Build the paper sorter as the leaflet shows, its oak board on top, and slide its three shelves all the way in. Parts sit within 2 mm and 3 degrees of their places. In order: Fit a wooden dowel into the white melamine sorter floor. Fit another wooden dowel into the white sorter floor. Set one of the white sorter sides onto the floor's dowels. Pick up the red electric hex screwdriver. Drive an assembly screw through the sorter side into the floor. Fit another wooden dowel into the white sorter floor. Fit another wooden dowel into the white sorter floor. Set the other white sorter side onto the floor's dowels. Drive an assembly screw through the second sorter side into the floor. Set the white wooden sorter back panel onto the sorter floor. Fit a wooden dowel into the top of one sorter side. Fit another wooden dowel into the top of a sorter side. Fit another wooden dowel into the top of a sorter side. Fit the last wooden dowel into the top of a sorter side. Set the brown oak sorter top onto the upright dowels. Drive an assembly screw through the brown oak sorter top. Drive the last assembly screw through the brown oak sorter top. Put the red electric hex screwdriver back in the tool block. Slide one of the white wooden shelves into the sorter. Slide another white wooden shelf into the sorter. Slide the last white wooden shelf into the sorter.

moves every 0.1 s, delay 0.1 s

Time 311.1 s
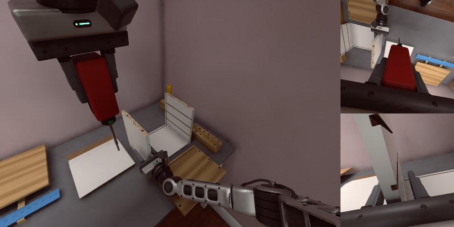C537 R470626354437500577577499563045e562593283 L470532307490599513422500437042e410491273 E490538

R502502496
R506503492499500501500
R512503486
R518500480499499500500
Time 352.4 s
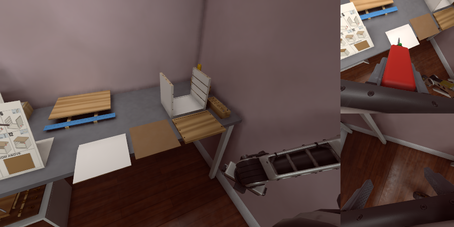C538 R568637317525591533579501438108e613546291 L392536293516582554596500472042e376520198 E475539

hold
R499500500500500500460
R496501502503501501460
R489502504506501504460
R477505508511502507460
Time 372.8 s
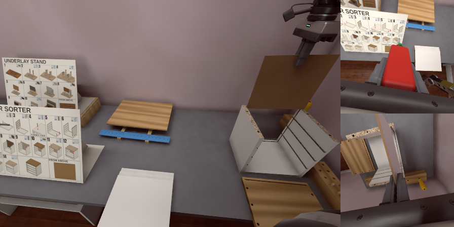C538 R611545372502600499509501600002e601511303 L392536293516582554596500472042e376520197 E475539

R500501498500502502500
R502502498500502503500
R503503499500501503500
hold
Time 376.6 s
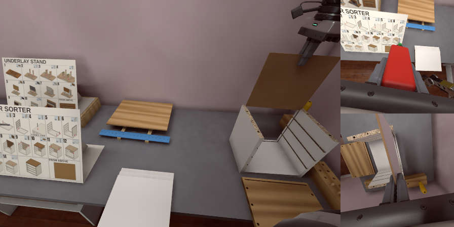C538 R614545372495600500509500600002e600511305 L392536293516582554596500472042e376520198 E475539

hold
hold
R501500501500501499500
R500500502500502499500
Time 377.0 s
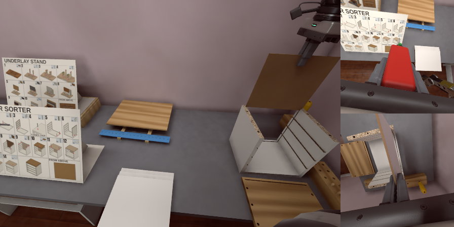C538 R613545372495600501508500600002e601511304 L392536293516582554596500472042e376520198 E475539

R500500502500502499500
R500500501500500499500
R501500499501499499500
R501501498501498499500
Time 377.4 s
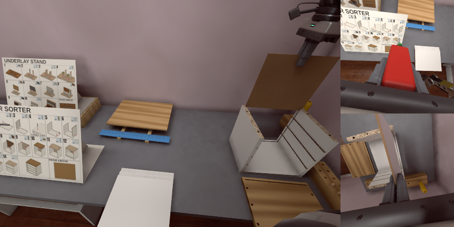C538 R613545372496600500510501600002e600511305 L392536293516582554596500472042e376520197 E475539

R501501498500498499500
R500501500
R499502501500500498500
R498502501500501498500
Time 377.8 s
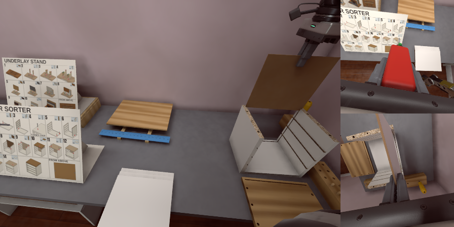C538 R613546372496600501508500600002e601512304 L392536293516582554596500472042e376520197 E475539

R498502500500500498500
R498502500
hold
hold
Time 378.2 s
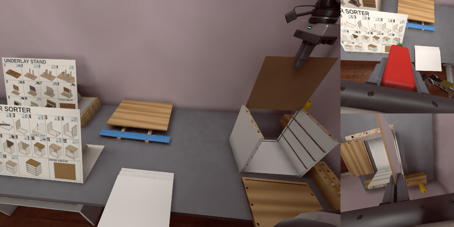C538 R612547372499600500509500600002e601512304 L392536293516582554596500472042e376520197 E475539

hold
R500503500
R500508500
R501515500
R500522500e507506496
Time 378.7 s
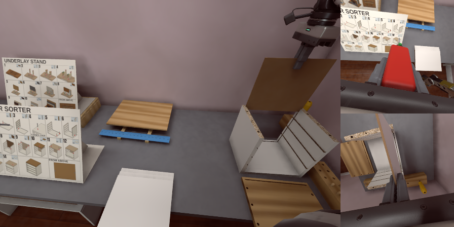C538 R612549372499600500509500600002e602513303 L392536293516582554596500472042e376520198 E475539

R500529500e509511495
R500532500e509515495
R501534500
R501534500
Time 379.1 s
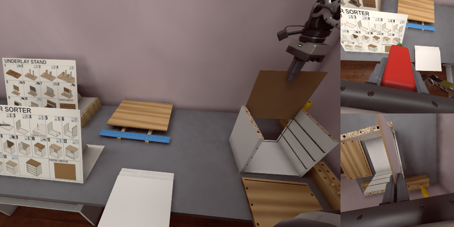C538 R612561372499600500509500600002e605518301 L392537293516582554596500472042e376520197 E475539

R500534500
R500534500
R500534500
R501533500
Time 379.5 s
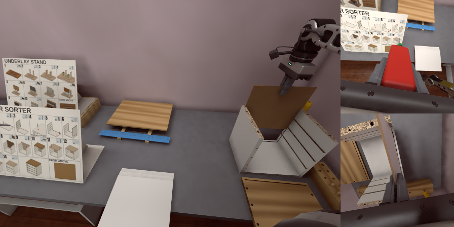C538 R612576372499600500509500600002e607523300 L392537293516582554596500472042e376520197 E475539

R501532500
R501529500
R501524500
R500518500
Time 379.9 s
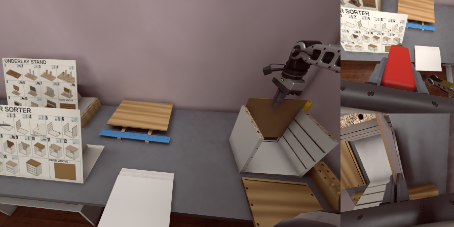C538 R612590372498600500509500600002e608527301 L392537293516582554596500472042e376520197 E475539

R500514500
R501510500
R501508500
R501508500
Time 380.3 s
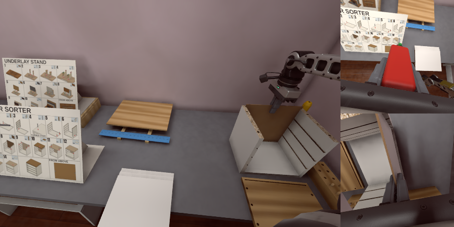C538 R612597372499600500509500600002e607528302 L392537293516582554596500472042e376520197 E475539

R501507500e500505501
R501505500e501506501
R501505500
hold
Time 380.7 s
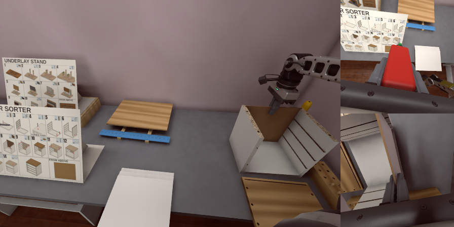C538 R612598373499600500509500600002e607529302 L392536293516582554596500472042e376520198 E475539

hold
hold
R501501501
hold
hold
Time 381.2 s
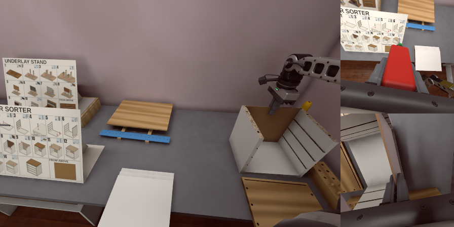C538 R612599373499600500509500600002e607530302 L392537293516582554596500472042e376520198 E475539

hold
R500500500
hold
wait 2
R500500500500500500520
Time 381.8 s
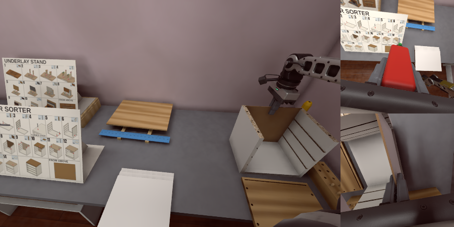C538 R612599372499600500509500600002e607530302 L392536293516582554596500472042e376520197 E475539

hold
hold
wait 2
R501498500
R501495499
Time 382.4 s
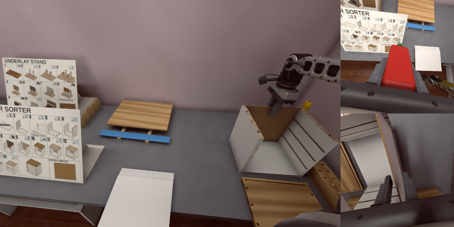C538 R612599372499600500509500600022e607530302 L392536293516582554596500472042e376520197 E475539

R500485499
R500474500
R500472500
R500479500
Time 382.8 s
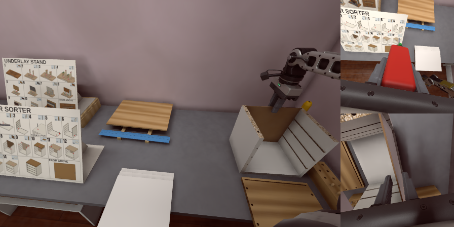C538 R612592372499600500509500600022e608528301 L392536293516582554596500472042e376520197 E475539

R500488500
hold
hold
hold
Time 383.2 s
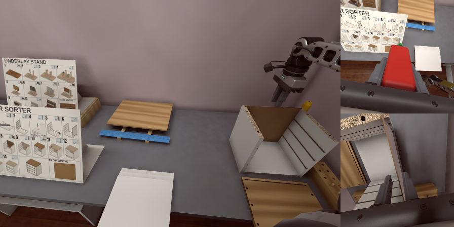C538 R612586372499600500509500600022e608527300 L392536293516582554596500472042e376520197 E475539

B500500495
B500500481
R502500499 L501499500 B500500463
L502499501 B500500448
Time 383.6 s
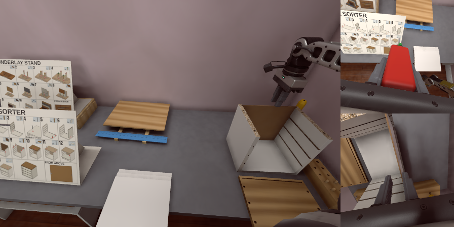C538 R612586372499600500509500600022e607527302 L392537293516582554596500472042e377520196 E475539

R502501499 B500500440
B500500437
L500499500 B500500441
B500500452
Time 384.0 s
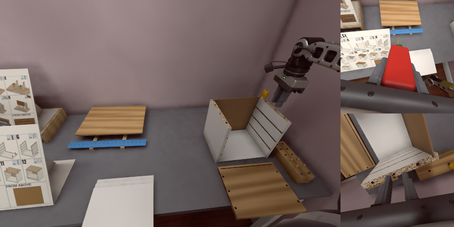C538 R612586372499600500509500600022e606527302 L393537293516583554596500472042e376520195 E475539

B500500468
R499499500 L499499499 B500500485
R498499501 L498499498
hold
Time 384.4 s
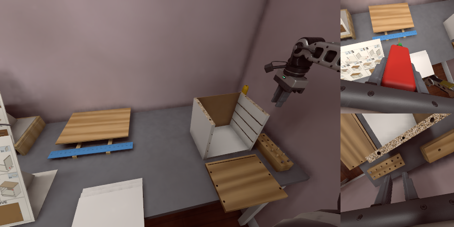C538 R612586372498600500509500600022e608527300 L392537293516583554596500472042e376520198 E475539

hold
hold
R501505497500498501500
R501512493499496502500
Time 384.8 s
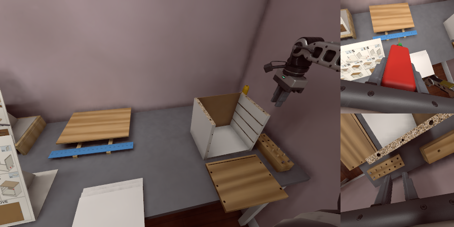C538 R612586372499600500508500600022e608527300 L392537293516582554596500472042e376520197 E475539

R500523486499494503500
R498532479499492504500
R501541470499491504500
R504545464499491503500
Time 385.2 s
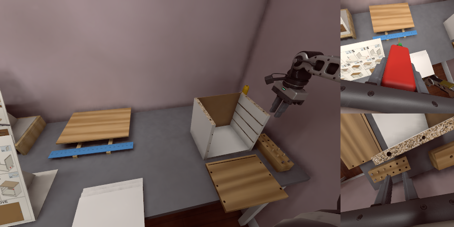C538 R612597365494600498498502600022e611530296 L392537293516582554596500472042e376520197 E475539

R510545460500492501500
R515542461501493499500
R516538466502494497500
R514534474502495495500
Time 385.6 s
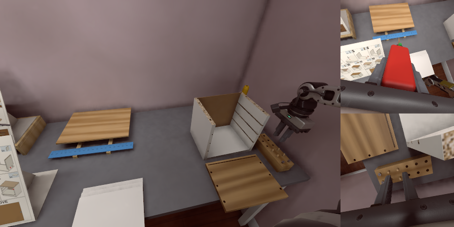C538 R616617349494600498487501599022e618535284 L392536293516582554596500472042e376520198 E475539

R508525484502496496500
R503516493501497497500
R501508497
hold
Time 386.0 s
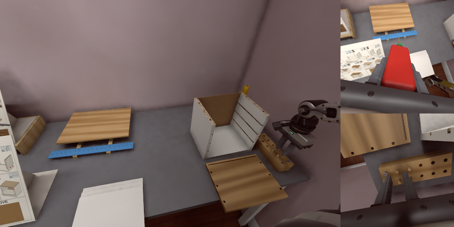C538 R619626343500600500481500598022e620535280 L392537293516582554596500472042e376520198 E475539

hold
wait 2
R500500501
hold
R500500501
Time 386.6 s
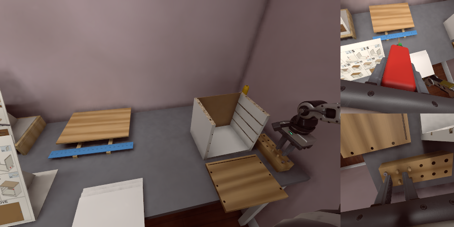C538 R619626343500600500481500598022e620535280 L392537293516582554596500472042e376520197 E475539

hold
hold
hold
R500505499
R500510499
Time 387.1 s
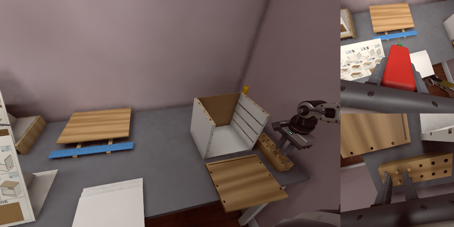C538 R619627343500600500481500598022e620535281 L392537293516582554596500472042e376520197 E475539

R500515499
R500517500
R500516500
R500511500
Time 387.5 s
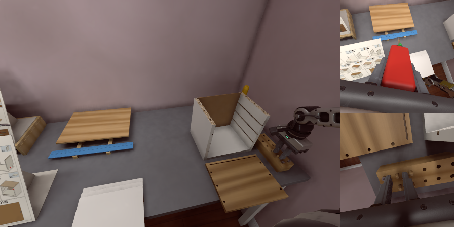C538 R619633343500600500481500598022e618535284 L392537293516582554596500472042e376520197 E475539

R500506500
hold
hold
hold
R500500499500500500478
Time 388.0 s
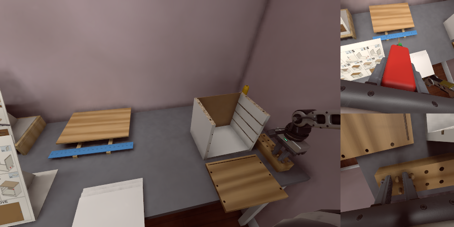C538 R619635343500600500481500598022e617535286 L392537293516582554596500472042e376520197 E475539

hold
hold
hold
R500497500
R500493500
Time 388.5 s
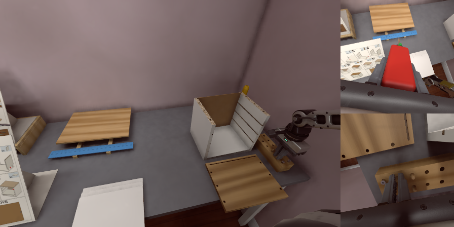C538 R619635342500600500481500598006e617535286 L392537293516582554596500472042e376520197 E475539

R500486500
R500477500500501500500
R497469501500506500500
R492463501500511500500
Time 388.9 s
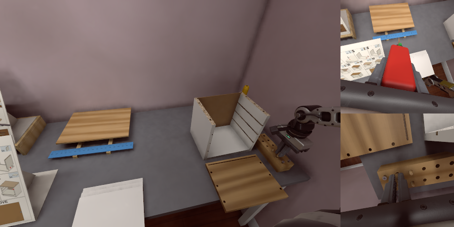C538 R619629342500600500482500598006e619535282 L392537293516582554596500472042e376520197 E475539

R484458502500517500500
R473453503500522500500
R463451505499526500500
R457453506499527500500
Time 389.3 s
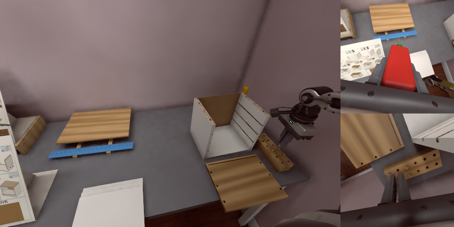C538 R612611343500600501506499600006e621534275 L392537293516582554596500472042e376520198 E475539

R452456506500527501500
R449458507500527501500
R447461507499527500500
R446464507499527500500
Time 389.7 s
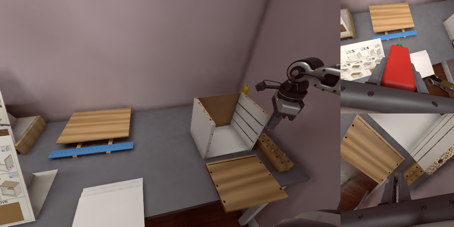C538 R592592346500600501545499589006e620533280 L392537293516582554596500472042e376520198 E475539

R444468507500528500500
R443471508500528501500
R441476508500527501500
R438482508500528501500e468486538
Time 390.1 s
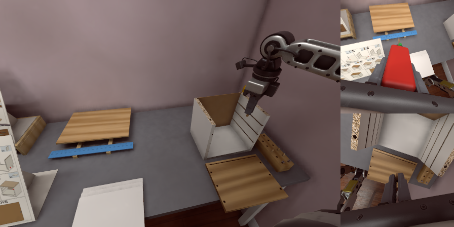C538 R568577350500600500577500564006e613530294 L392537293516582554596500472042e376520198 E475539

R443495507500527500500e469490534
R454511507500524500500e473495526
R470523504500519501500
R486521502501512501500
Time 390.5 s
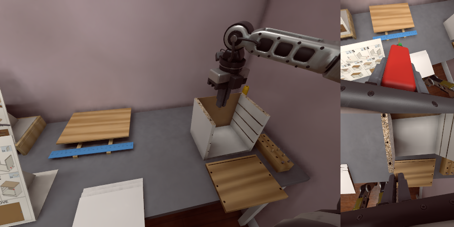C538 R545575353501600500595500531006e600527308 L392537293516582554596500472042e376520197 E475539

R497514500501506500500
R501506500500503500500
hold
hold
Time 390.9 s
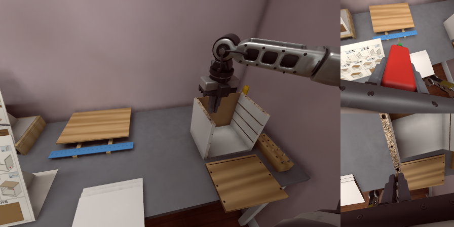C538 R541581354500600500598500519006e598528310 L392536293516582554596500472042e376520198 E475539

R500500500
R500502500
R500505501
R501509501
R501513501
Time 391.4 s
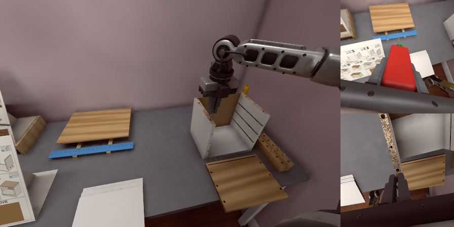C538 R541582354500600500598500519006e598528310 L392536293516582554596500472042e376520197 E475539

R501514501
R500512501
R500510500
R500510500
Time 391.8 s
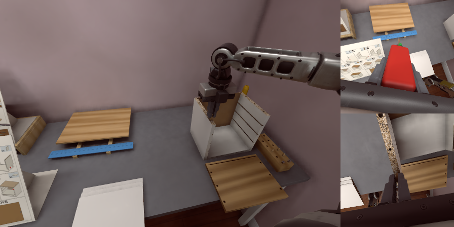C538 R541587355500600500598500519006e598529311 L392536293516582554596500472042e376520197 E475539

R500513500
R500516500
R500517500
R500517500
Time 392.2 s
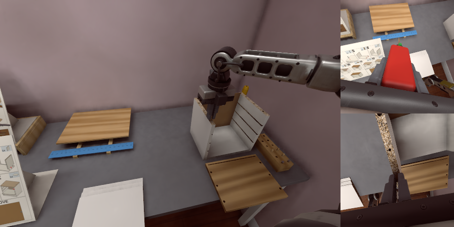C538 R541589355500600501598500519006e598530311 L392537293516582554596500472042e376520198 E475539

R500516500
hold
R500515499
hold
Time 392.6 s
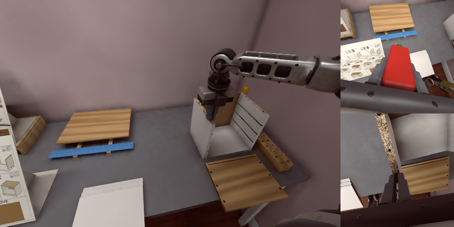C538 R541590356500600501598500519006e598530311 L392537293516582555596500472042e376520198 E475539

hold
R500501502500500500500
hold
hold
hold
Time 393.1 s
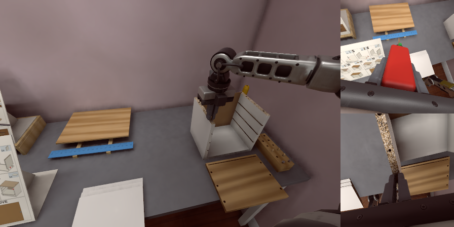C538 R541590355500600501598500518006e598530311 L392536293516583554596500472042e376520197 E475539

hold
R501501500500500500512
hold
hold
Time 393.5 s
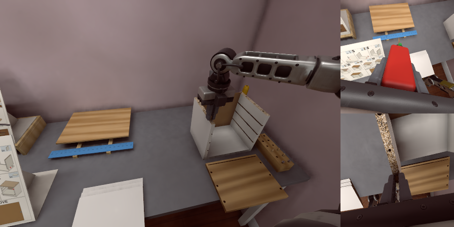C538 R541590355500600501598500518018e598530311 L392536293516582554596500472042e376520198 E475539

hold
hold
R499498498
R499494498
R500487498
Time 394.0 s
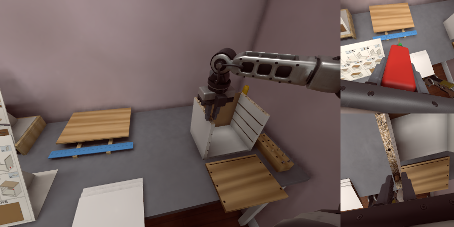C538 R541590355500600501598500519018e598530310 L392536293516582554596500472042e376520197 E475539

R500484499
R500490500
R500497500
hold
